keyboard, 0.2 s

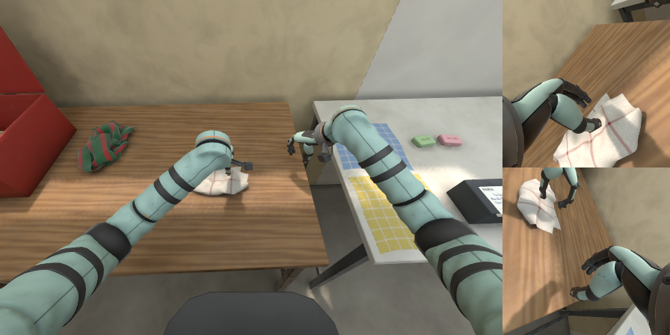R 148 483 419, 1 100 0, -70 0 72, 37, tips 13 14 104, 17 64 106, 3 64 105. L -70 507 394, 0 100 -1, 0 -1 -100, 33, tips 13 -16 104, 18 -62 105, 3 -62 106. Base. Head 0 46. Camera 1375, 0 79 61, 100 0 0

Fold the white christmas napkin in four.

R> d8 w1 q3 j1 L> d28 f9 s3
